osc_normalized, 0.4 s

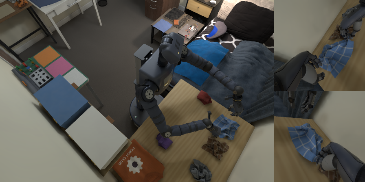R 636 -14 32, 8 3 -100, 94 33 8, 0, tips 18 48 121, 19 61 126, 4 52 123, -13 52 122, -28 53 109. L 673 200 98, 2 -1 -100, -83 56 -2, 22, tips 15 -28 124, 21 -66 125, 4 -65 125, -13 -66 122, -28 -68 109. Base. Camera 299 -569 1310, -29 33 -90, 79 61 -3

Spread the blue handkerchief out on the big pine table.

[-0.010, 0.127, -0.001, -0.003, -0.013, 0.060, 1.00, 0.000, 0.000, 0.000, 0.000, 0.000, 0.000, 0.000, 0.000, 0.000, 0.000, 0.000, 0.000, 0.000, 0.000, 0.000, -0.033, 0.105, 0.000, 0.002, 0.001, 0.042, 0.54, 0.000, 0.000, 0.000, 0.000, 0.000, 0.000, 0.000, 0.000, 0.000, 0.000, 0.000, 0.000, 0.000, 0.000, 0.000, 0.019, 0.000, -0.018]
